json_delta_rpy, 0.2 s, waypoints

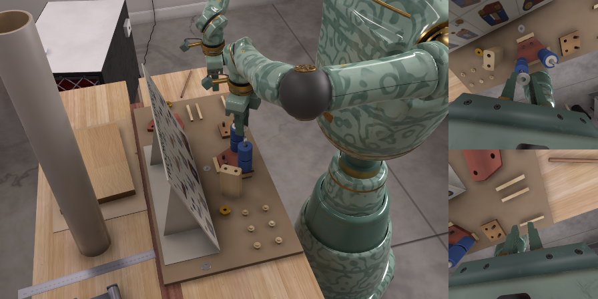R 349 -323 112, 0 0 -100, -25 -97 0, 20. L 367 -41 175, 1 0 -100, -65 -76 -1, 27. Base. Camera 679 791 959, -21 -68 -70, -94 33 -3

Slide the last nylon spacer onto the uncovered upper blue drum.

{"right": {"position": {"x": 0.0, "y": -0.1, "z": 0.0}}, "left": {"position": {"x": -1.2, "y": 2.2, "z": -3.3}, "rotation": {"roll": 0.0, "pitch": -0.1, "yaw": 0.0}, "grip": 0.00}}
